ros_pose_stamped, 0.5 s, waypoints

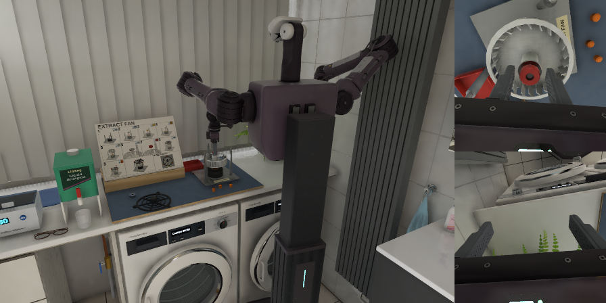R 366 -342 315, 0 0 -100, -9 100 0, 110. L 567 164 166, 0 0 -100, -98 21 0, 44. Base. Camera -956 533 739, 90 -26 -34, -28 -96 0
right_pose: {position: {x: 0.3665, y: -0.3422, z: 0.3148}, orientation: {x: 0.047, y: -0.999, z: -0.002, w: 0.002}}
right_gripper: {position: 0.1100}
left_pose: {position: {x: 0.5666, y: 0.1638, z: 0.1661}, orientation: {x: 0.629, y: -0.777, z: 0.001, w: 0.000}}
left_gripper: {position: 0.0442}
base: {forward: 0.0000, left: 0.0000, turn_left: 0.000}

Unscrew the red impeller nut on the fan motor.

right_pose: {position: {x: 0.3661, y: -0.3423, z: 0.3149}, orientation: {x: 0.047, y: -0.999, z: -0.001, w: 0.002}}
left_pose: {position: {x: 0.5665, y: 0.1640, z: 0.1658}, orientation: {x: 0.629, y: -0.777, z: 0.001, w: 0.000}}
left_gripper: {position: 0.0000}
base: {forward: 0.0002, left: -0.0001, turn_left: 0.000}
